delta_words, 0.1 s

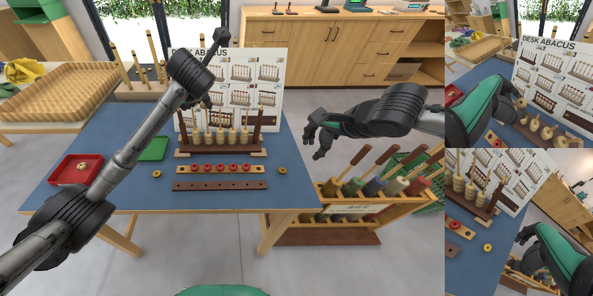R 248 351 320, 0 100 -1, 0 1 100, 41, tips 15 19 125, 24 74 125, 6 75 126, -10 40 66, -22 39 59. L -55 283 435, 34 84 41, 76 0 -64, 13, tips 15 -26 124, 15 -65 126, 7 -44 66, -10 -42 59, -21 -41 53. Base. Camera 474, 0 74 67, 100 0 0

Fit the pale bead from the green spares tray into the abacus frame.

R right 0t500500500i500500500m500500500r500500499l500500499 L right 3 down 3 away 2 tipaway 0 close 13t500495499i500505499m500500500r500500500l500500500 B500500500
